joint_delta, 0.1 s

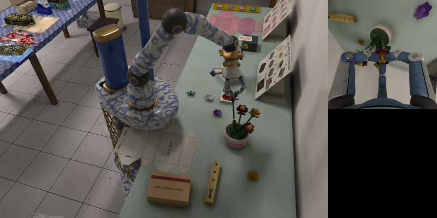R joints -25 27 39 107 -49 61 -4, 395 311 241, 36 -19 -91, -1 98 -20, 16, tips 0 -16 132, 14 7 132, -14 8 132. Torso joints 594. Base. Camera 886 -538 1085, -55 45 -70, 67 74 -5

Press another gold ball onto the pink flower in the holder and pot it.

R499504492512483480511485t500514490i479490483m520489483 B500500500
